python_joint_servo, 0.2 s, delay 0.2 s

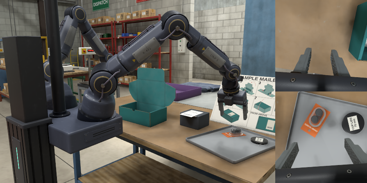R joints 42 38 3 75 -3 38 -44, 517 -554 126, 36 1 -93, 1 -100 0, 92. L joints -29 34 -33 111 -4 34 3, 450 202 147, 10 0 -99, 1 -100 0, 38. Torso joints 564. Base. Camera -543 -927 443, 73 66 -19, 67 -74 -2
right.servo_j([0.742, 0.671, 0.045, 1.310, -0.049, 0.663, -0.760])
right.gripper.move(0.092)
left.servo_j([-0.500, 0.591, -0.582, 1.938, -0.063, 0.586, 0.055])
left.gripper.move(0.038)
torso.move(0.564)
base.move(0.000, 0.000, 0.000)

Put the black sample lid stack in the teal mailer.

right.servo_j([0.904, 0.839, 0.119, 0.921, 0.012, 0.850, -0.936])
